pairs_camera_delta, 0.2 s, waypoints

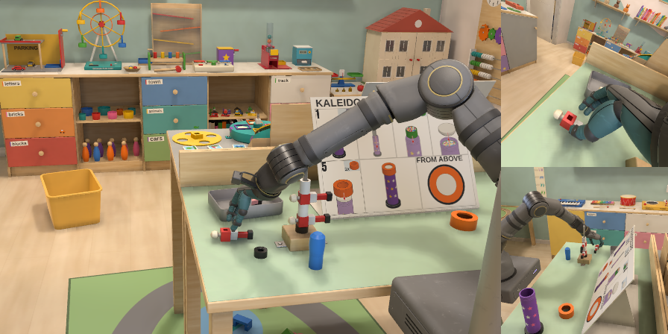R -37 119 1168, -41 88 24, -17 -33 93, 31, tips 13 18 104, 18 61 106, 3 61 106. Base. Camera 547, 3 -94 -34

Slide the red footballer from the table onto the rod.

position x=-16 y=+19 z=+4 rotation rx=+0.1 ry=+0.7 rz=+0.3 grip=-6 thumb thumb_x=+0 thumb_y=+3 thumb_z=+0 index index_x=+0 index_y=-4 index_z=+0 middle middle_x=+0 middle_y=-4 middle_z=+0 | base forward=+0 left=+0 turn_left=+0.0
